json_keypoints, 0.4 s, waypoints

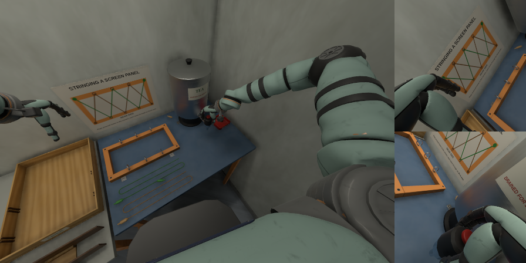R 533 -228 154, 0 0 -100, 84 54 0, 49, tips 13 9 105, 20 70 105, 6 70 105. L 469 292 356, 0 0 -100, -100 0 0, 81, tips 13 10 103, 18 -89 104, 3 -90 105. Head -17 49. Camera 94 -22 667, 59 -20 -79, -30 -95 2
{"right": {"points": [533.7, -228.8, 274.3, 504.4, -247.1, 154.4, 562.0, -209.9, 154.2], "thumb": [12.9, 8.6, 104.5], "index": [19.7, 69.6, 105.2], "middle": [5.8, 70.0, 105.5]}, "left": {"points": [469.3, 292.4, 475.7, 419.0, 292.0, 355.7, 519.6, 292.0, 355.7], "thumb": [12.7, 10.3, 103.3], "index": [17.8, -89.0, 104.3], "middle": [3.5, -89.5, 105.2]}, "head": [-0.304, 0.854]}

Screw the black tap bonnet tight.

{"right": {"points": [533.2, -230.2, 274.6, 506.7, -246.3, 154.7, 558.6, -213.0, 154.6], "thumb": [12.9, 13.6, 104.5], "index": [19.7, 64.6, 105.2], "middle": [5.8, 65.0, 105.5]}, "left": {"points": [468.6, 291.7, 476.3, 418.4, 291.3, 356.3, 519.0, 291.4, 356.3]}}
